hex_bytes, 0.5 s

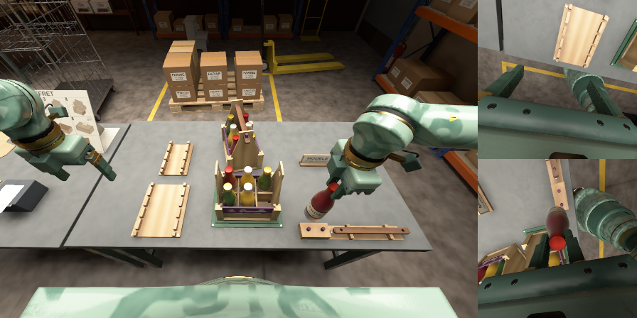R 237 400 223, 1 100 0, -1 0 -100, 27. L -381 383 251, 0 100 0, 100 0 0, 110. Base. Head 0 52. Camera 693, 0 78 62, 100 0 0

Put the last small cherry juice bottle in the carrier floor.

2588087B9800800800D81800800800800800800000800800800800800
